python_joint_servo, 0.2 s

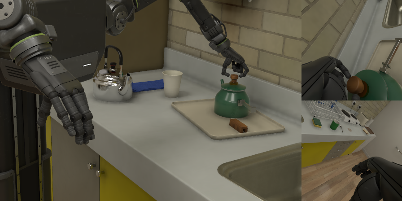R joints 26 89 -5 119 -98 77 -150, 446 -387 337, 0 0 -100, 100 0 0, 81, tips 13 -10 103, 18 89 104, 3 90 105, -11 90 102, -24 88 86. L joints -7 114 -69 71 42 29 87, 262 745 142, 1 0 -100, -90 -44 -1, 21, tips 13 -16 90, 14 -63 91, 6 -36 58, -8 -34 52, -18 -34 46. Torso joints 848. Base. Camera 946 -929 626, -50 80 -31, 84 54 4
right.servo_j([0.454, 1.560, -0.084, 2.081, -1.717, 1.338, -2.613])
right.gripper.move(0.081)
right.move_thumb(0.013, -0.010, 0.103)
right.move_index(0.018, 0.089, 0.104)
right.move_middle(0.003, 0.090, 0.105)
right.move_ring(-0.011, 0.090, 0.102)
right.move_little(-0.024, 0.088, 0.086)
left.servo_j([-0.129, 1.991, -1.198, 1.243, 0.741, 0.501, 1.525])
left.gripper.move(0.021)
left.move_thumb(0.013, -0.016, 0.090)
left.move_index(0.014, -0.063, 0.091)
left.move_middle(0.006, -0.036, 0.058)
left.move_ring(-0.008, -0.034, 0.052)
left.move_little(-0.018, -0.034, 0.046)
torso.move(0.848)
base.move(0.000, 0.000, 0.000)

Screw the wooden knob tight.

right.servo_j([0.460, 1.547, -0.083, 2.080, -1.724, 1.350, -2.615])
left.servo_j([-0.199, 2.098, -1.102, 1.481, 0.989, 0.015, 1.785])
left.gripper.move(0.022)
left.move_thumb(0.013, -0.015, 0.090)
left.move_index(0.014, -0.063, 0.092)
left.move_middle(0.006, -0.037, 0.062)
left.move_ring(-0.008, -0.034, 0.054)
left.move_little(-0.018, -0.034, 0.048)
